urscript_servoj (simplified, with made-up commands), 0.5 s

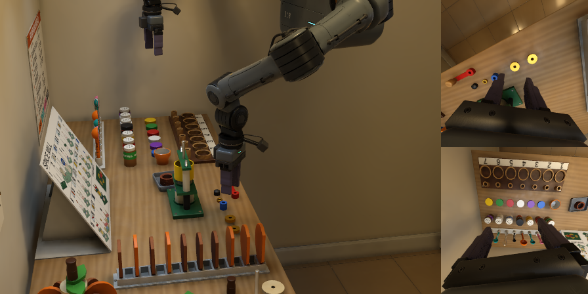R joints -13 121 -13 111 -54 19 117, 361 -534 344, 0 0 -100, 0 100 0, 94. L joints 78 30 -117 105 -60 -18 114, 374 144 115, 0 0 -100, 76 65 0, 42. Torso joints 674. Base. Camera 1014 1463 868, -38 -83 -40, -91 41 1
right: servoj([-0.2245, 2.1083, -0.2240, 1.9309, -0.9462, 0.3312, 2.0391])
right: rq_move(0)
left: servoj([1.3691, 0.5183, -2.0444, 1.8359, -1.0532, -0.3104, 1.9812])
left: rq_move(140)
set_torso([0.674])
set_base([0.000, 0.000, 0.0000])

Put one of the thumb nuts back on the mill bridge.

left: servoj([1.2516, 0.4751, -2.0669, 1.6853, -0.9583, -0.3546, 2.0574])
